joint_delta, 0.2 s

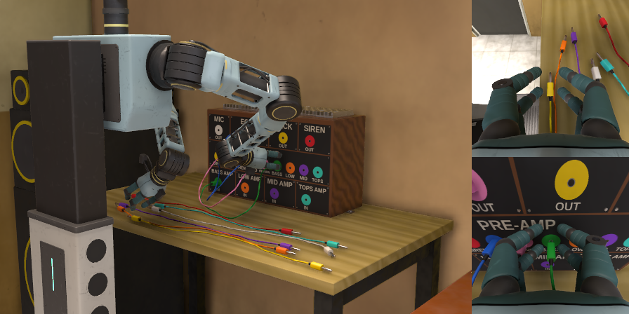R joints 74 25 -120 97 -15 -77 -148, 588 -85 156, 97 1 -23, 1 -100 0, 20, tips 19 -19 131, 19 18 131, -19 19 131, -19 -19 131. L joints 71 -8 -130 102 86 -105 -60, 196 119 64, 2 78 -63, 100 -2 0, 24, tips 19 20 131, 19 -21 131, -19 -20 131, -19 20 131. Torso joints 781. Base. Camera -915 -1268 511, 73 66 -18, 67 -75 0

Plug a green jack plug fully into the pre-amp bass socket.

R500500501501502499498511t500495501i500506502m500500500r500500500 L500500500500500500499500t500501500m500500500r500500500 B500500500
